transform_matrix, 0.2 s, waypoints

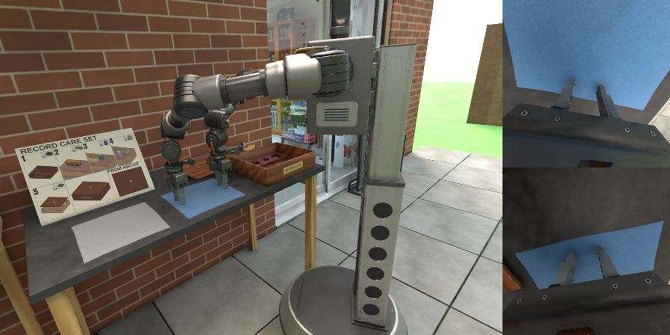R 515 41 17, 0 0 -100, -85 53 0, 40. L 624 208 17, 0 0 -100, -85 53 0, 40. Base. Camera 20 1022 491, 32 -88 -35, -95 -32 -7
right matrix: -0.531 -0.848 -0.001 0.515 -0.848 0.531 0.000 0.041 0.000 0.001 -1.000 0.017; gripper: 0.040
left matrix: -0.534 -0.846 0.000 0.624 -0.846 0.534 0.001 0.208 -0.001 0.000 -1.000 0.017; gripper: 0.040
base: 0.000 0.000 0.000

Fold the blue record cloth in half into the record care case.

right matrix: -0.530 -0.848 0.001 0.514 -0.848 0.530 0.001 0.042 -0.001 -0.001 -1.000 0.012
left matrix: -0.533 -0.846 0.002 0.623 -0.846 0.533 0.001 0.208 -0.002 -0.001 -1.000 0.012
